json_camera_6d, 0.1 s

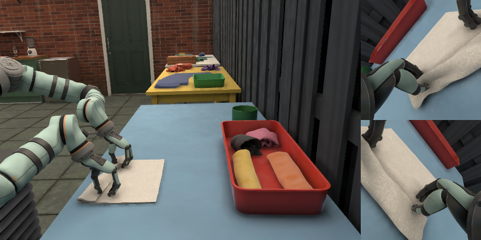R -208 196 801, -5 96 29, 100 6 -3, 17, tips 13 24 104, 18 54 105, 4 54 105. L -200 149 963, -5 96 29, -100 -7 3, 8, tips 13 -28 104, 18 -50 105, 3 -49 104. Base. Camera 425, -4 -96 -29
{"right": {"position": [-0.208, 0.196, 0.801], "rotation": [0.046, -0.288, 0.957, 0.998, 0.064, -0.029], "gripper": 0.017, "thumb": [0.013, 0.024, 0.104], "index": [0.018, 0.054, 0.105], "middle": [0.004, 0.054, 0.105]}, "left": {"position": [-0.200, 0.149, 0.963], "rotation": [-0.047, 0.287, -0.957, -0.997, -0.066, 0.030], "gripper": 0.008, "thumb": [0.013, -0.028, 0.104], "index": [0.018, -0.050, 0.105], "middle": [0.003, -0.049, 0.104]}, "base": [0.000, 0.000, 0.000]}

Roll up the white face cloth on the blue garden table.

{"right": {"position": [-0.211, 0.201, 0.802], "rotation": [0.046, -0.288, 0.957, 0.998, 0.053, -0.032], "gripper": 0.028, "thumb": [0.013, 0.017, 0.104], "index": [0.018, 0.061, 0.105], "middle": [0.003, 0.061, 0.106]}, "left": {"position": [-0.203, 0.151, 0.964], "rotation": [-0.048, 0.288, -0.957, -0.998, -0.052, 0.034], "gripper": 0.018, "thumb": [0.013, -0.022, 0.105], "index": [0.018, -0.057, 0.106], "middle": [0.003, -0.056, 0.105]}, "base": [0.000, 0.000, 0.000]}
